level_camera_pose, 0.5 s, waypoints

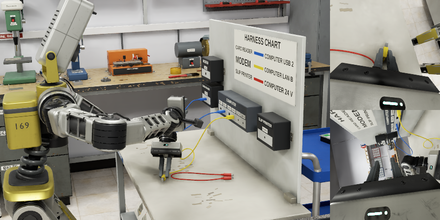R 51 424 1672, 29 0 96, 0 100 0, 31. L -28 690 1711, -13 79 -61, -98 0 21, 12. Base. Camera 1514, -1 25 97, 100 4 0
R513606668529500596500600500031 L493673678487579439402500521012 B500500500

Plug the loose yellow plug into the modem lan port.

L493662679487579439402500521000
